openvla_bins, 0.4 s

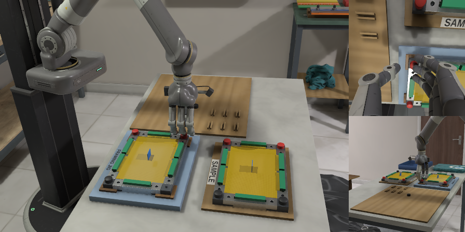R 37 35 1339, 5 86 51, -21 51 -83, 31, tips 0 -29 176, 30 27 178, 0 25 176, -30 27 178. Camera 782, -5 -86 -50

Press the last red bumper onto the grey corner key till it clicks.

129 131 129 128 128 128 59 128 128 128 128 128 128 128 129 128 128 128 128
